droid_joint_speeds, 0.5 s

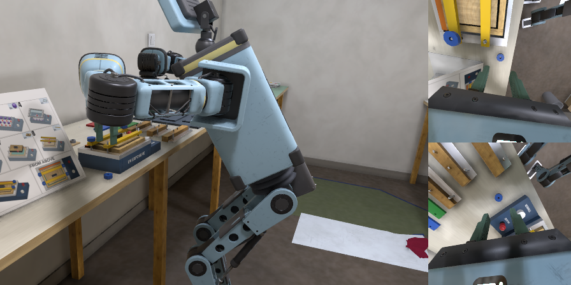R joints 124 39 -85 131 -83 94 -141, 367 -133 927, 0 0 -100, -80 61 0, 44. L joints 126 61 -86 131 98 -95 140, 389 247 931, 0 0 -100, -94 35 0, 44. Torso joints 359. Base. Camera -10 1227 1250, 7 -95 -29, -99 -9 6

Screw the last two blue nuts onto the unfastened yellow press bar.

[-0.20, 0.05, -0.20, 0.06, -0.33, -0.14, -0.51, 0.60, -0.21, 0.03, -0.19, 0.04, -0.34, 0.21, 0.18, 0.60, -0.003, 0.000, 0.000, 0.000]
